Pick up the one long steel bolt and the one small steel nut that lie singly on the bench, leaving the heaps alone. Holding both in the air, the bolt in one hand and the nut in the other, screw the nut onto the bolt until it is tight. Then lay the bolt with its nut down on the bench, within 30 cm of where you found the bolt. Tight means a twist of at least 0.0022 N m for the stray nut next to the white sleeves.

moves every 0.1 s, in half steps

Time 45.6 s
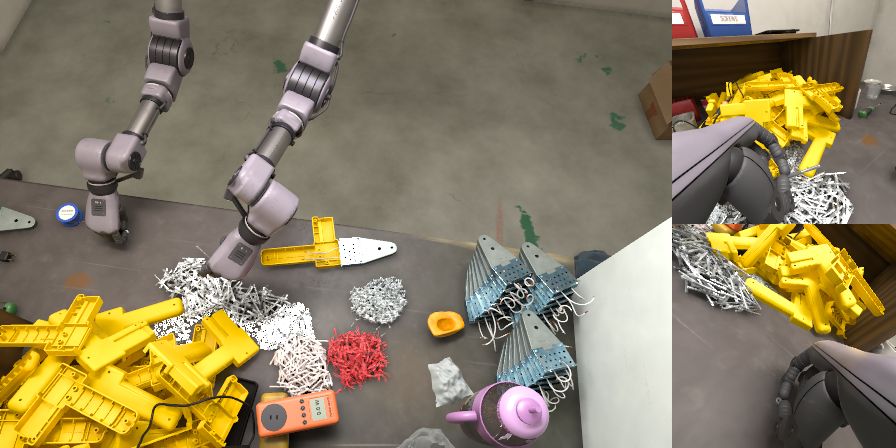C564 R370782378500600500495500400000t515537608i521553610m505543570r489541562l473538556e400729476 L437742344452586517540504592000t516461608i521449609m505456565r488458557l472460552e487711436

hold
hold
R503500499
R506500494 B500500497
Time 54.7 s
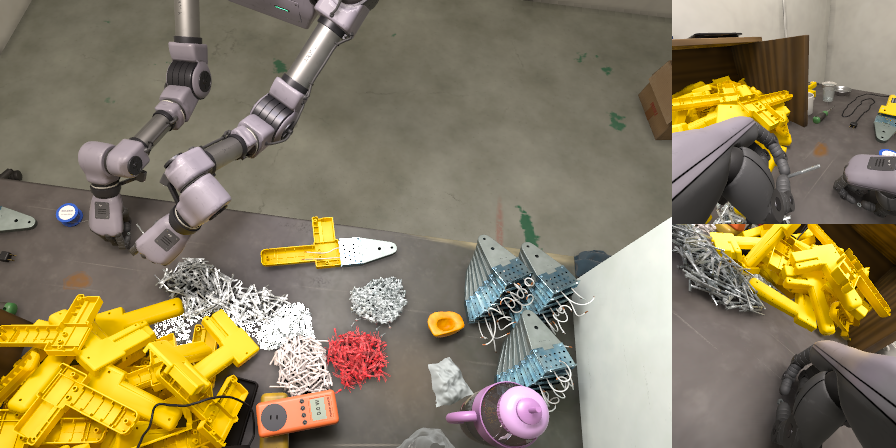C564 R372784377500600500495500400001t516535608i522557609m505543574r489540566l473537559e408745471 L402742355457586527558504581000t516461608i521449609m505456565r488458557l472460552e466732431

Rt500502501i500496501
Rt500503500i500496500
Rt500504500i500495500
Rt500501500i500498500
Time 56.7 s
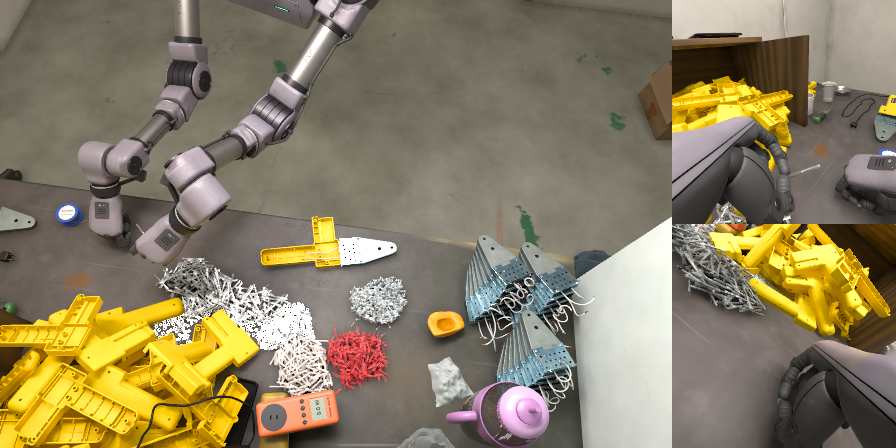C564 R372783377500600500495500400000t515537608i521553609m505544565r488542558l473539553e408745471 L402742355457586527558504581000t516461608i521449609m505456565r488458557l472460552e466732431

R501502503m500499503r500499502l500500502
Rr500499502
Rm500500502
R500500500r500500501l500500501
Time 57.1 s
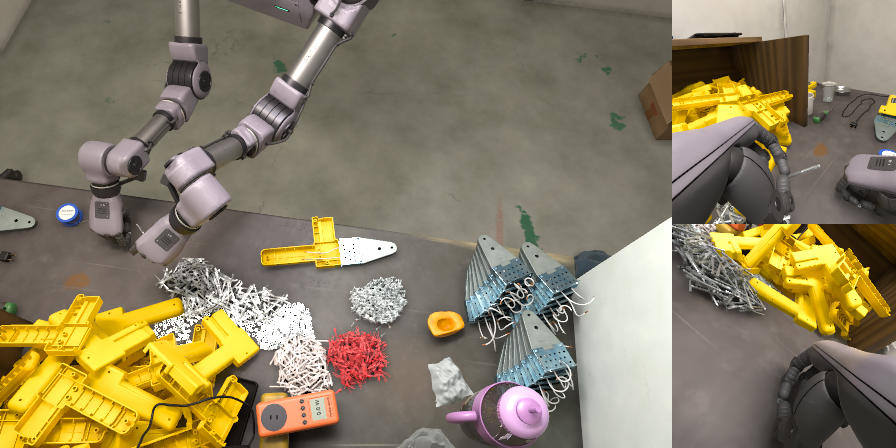C564 R372783377500600500495500400000t516536608i521553609m505544568r488541560l473539555e408745471 L402742355457586527558504581000t516461608i521449609m505456565r488458557l472460552e466732431

R500496500r500500501
R500492500m500500501
R500490500
R500492500
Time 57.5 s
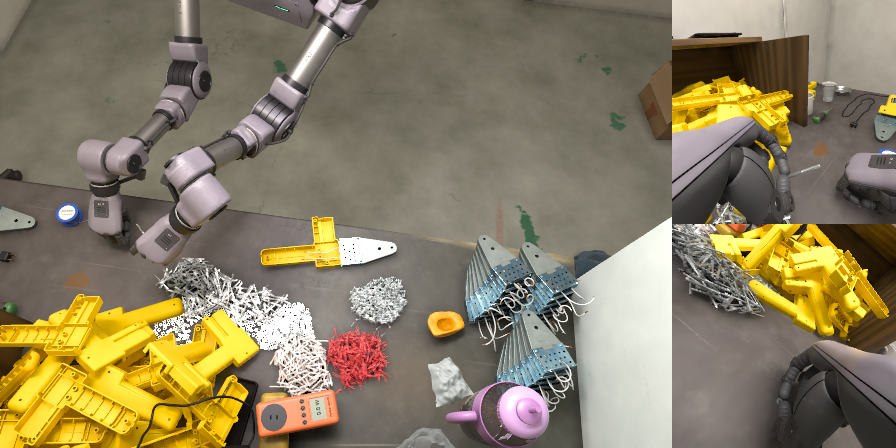C564 R372782377500600500495500400000t516536608i521553609m505544569r489541561l473539555e408745471 L402742355457586527558504581000t516461608i521449609m505456565r488458557l472460552e466732431

R500494500
R500494500
hold
hold
hold
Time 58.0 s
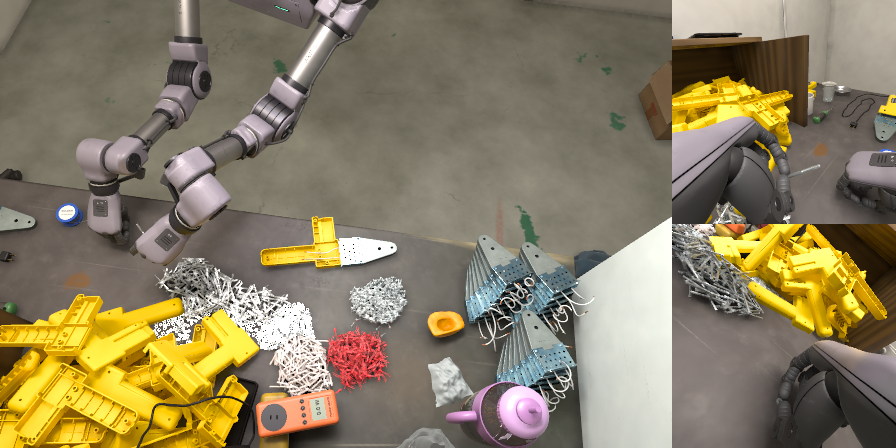C564 R372781377500600500495500400000t516536608i521553609m505544569r489541561l473539555e409745471 L402742355457586527558504581000t516461608i521449609m505456565r488458557l472460552e466732431

R500498500498500499500
R499494497
R499492497494500498500
R501488498492498497500
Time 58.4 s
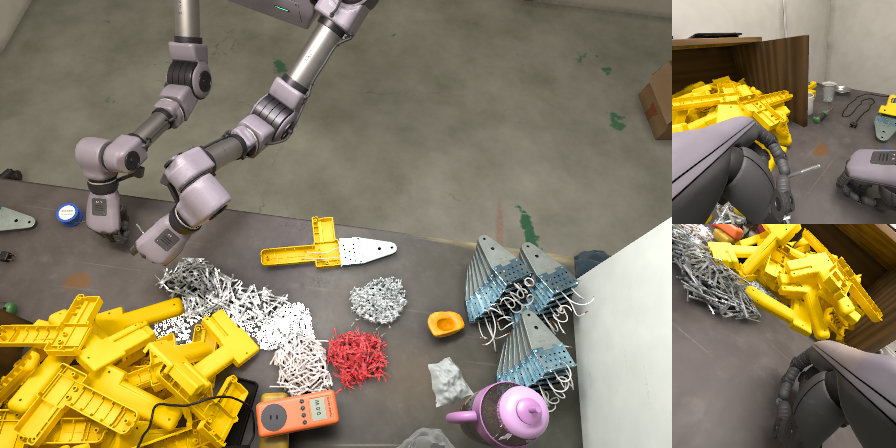C564 R372780376501600497495497400000t516536608i521553609m505544569r489541561l473539555e408745471 L402742355457586527558504581000t516461608i521449609m505456565r488458557l472460552e466732431

R500486500491498497500
R500484500487498495500
R499482497485498495500
R499478497483498494500
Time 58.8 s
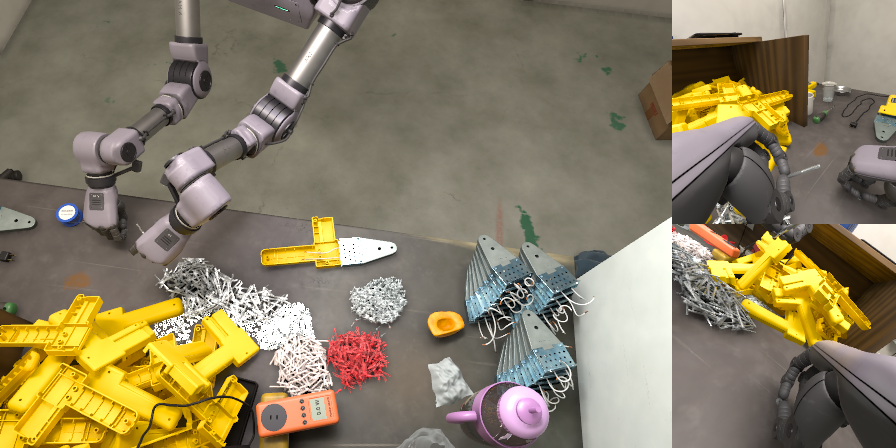C564 R372776376504599487497487401000t516536608i521553609m505544569r489541561l473539555e408747473 L402742355457586527558504581000t516461608i521449609m505456565r488458557l472460552e466732431

R499474497481498493500
R499474497479498493500i500499500m500500501r500500501l500499501
R501474496479498493500
R499472496477496492500
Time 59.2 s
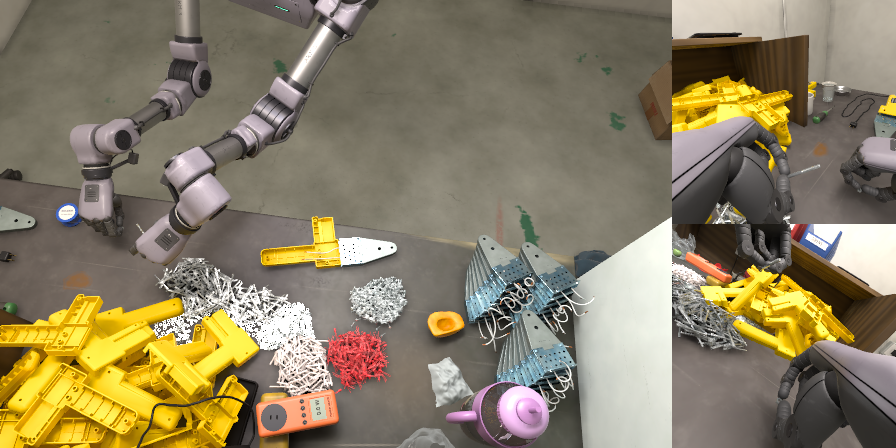C564 R372769374510596472498472404000t516537608i521553610m505544570r489541562l473538556e407750477 L402742355457586527558504581000t516461608i521449609m505456565r488458557l472460552e466732431

R499472496477496492500
R499470496477498492500
R499470496477498492500
R499472496477496494500
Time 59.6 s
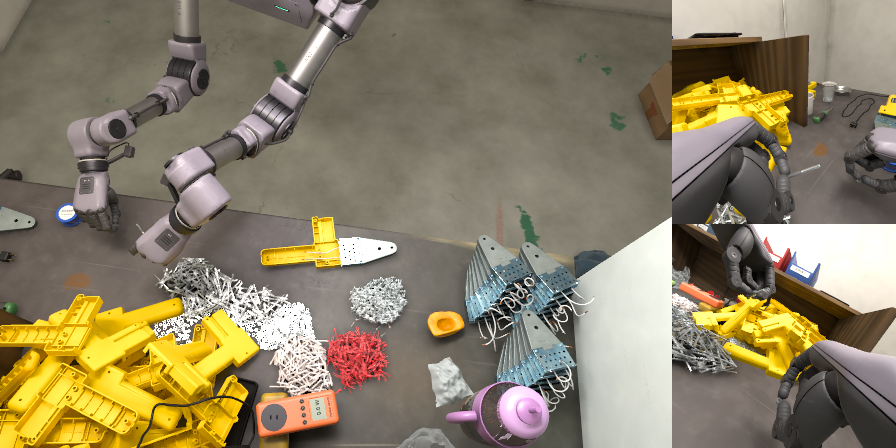C564 R372764373515590459498458409000t516537608i521553610m505544570r489541562l473538556e404753481 L402742355457586527558504581000t516461608i521449609m505456565r488458557l472460552e466732431

R499472496477496494500
R499472496477498492500 Lt500498499
R499474496477498492500
R501478496479496493500
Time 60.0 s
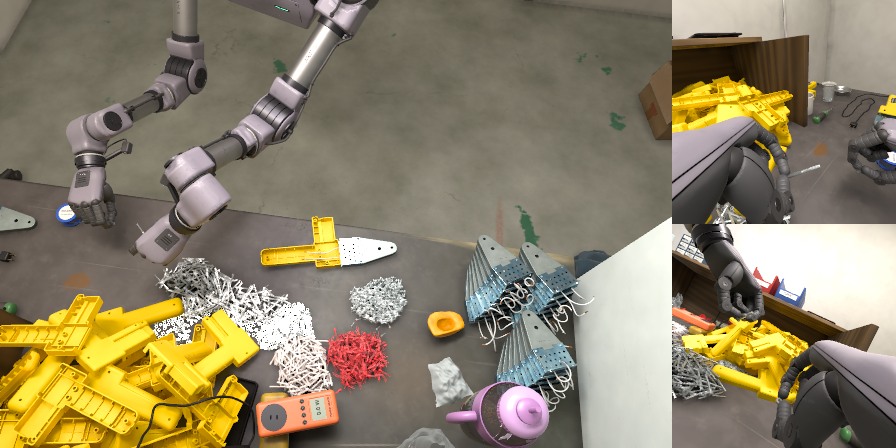C564 R373756371521579443497442419000t516537608i521553610m505544570r489541562l473538556e402755484 L402742355457586527558504581000t515461608i521449609m505456565r488458557l472460552e466732431

R501476496481496493500
R499478497483498494500
R499480496483498494500
R499484496485498495500
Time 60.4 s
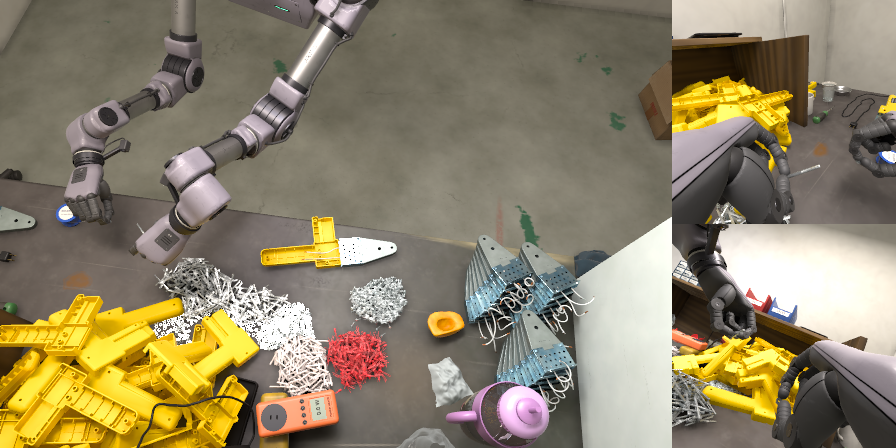C564 R373751370526570434496432427000t516537608i521553610m505544570r489541562l473538556e400756486 L402742355457586527558504581000t515461608i521449609m505456565r488458557l472460552e466732431

R499486497489498496500
R500490500491500497500
R501492498492500497500
hold
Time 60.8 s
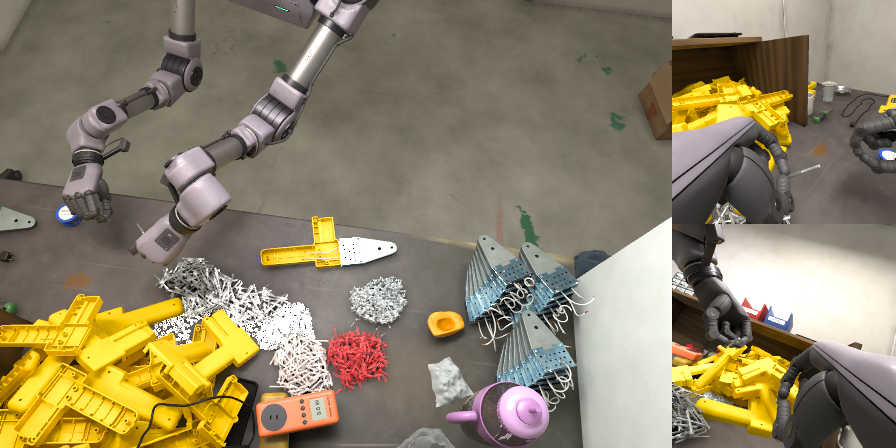C564 R373749370528565429495428431000t516537608i521553610m505544570r489541562l473538556e398756488 L402742355457586527558504581000t515461608i521449609m505456565r488458557l472460552e466732431

hold
R500500500t500501500i500498499
hold
hold
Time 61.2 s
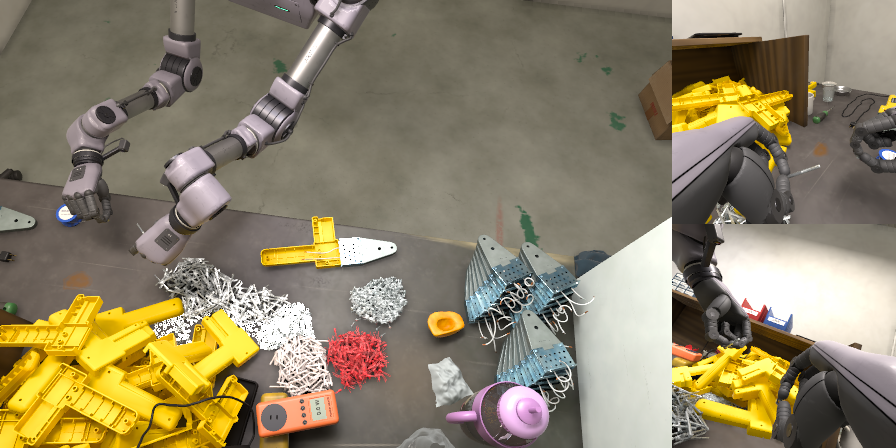C564 R373749370528565429495428431000t516536608i521552610m505544570r489541562l473538556e398756487 L402742355457586527558504581000t515461608i521449609m505456565r488458557l472460552e466732431

L498502499
L494506500501500503500
L489510500502502505500
L487516500502504505500
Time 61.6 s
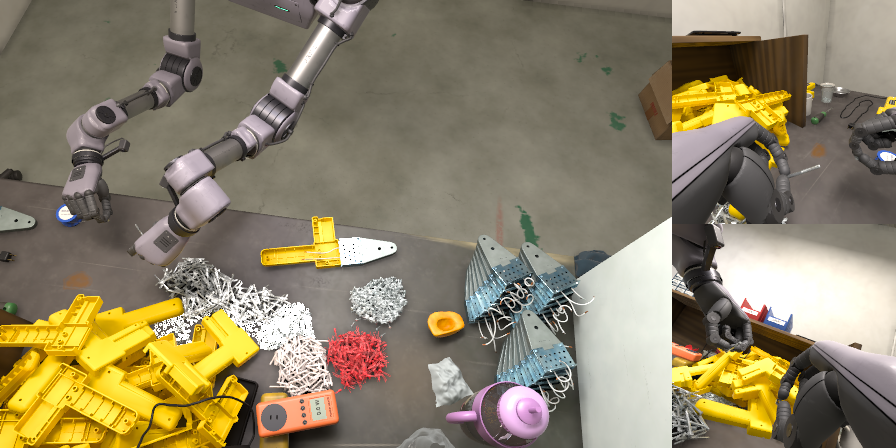C564 R373749370528565429495428431000t516536608i521552610m505544570r489541562l473538556e398756487 L401743355455585528559504581000t515461608i521449609m505456565r488458557l472460552e466732431

L484520498502504505500
L479522499504504508500
L475524499505504510500
L474526501505504510500
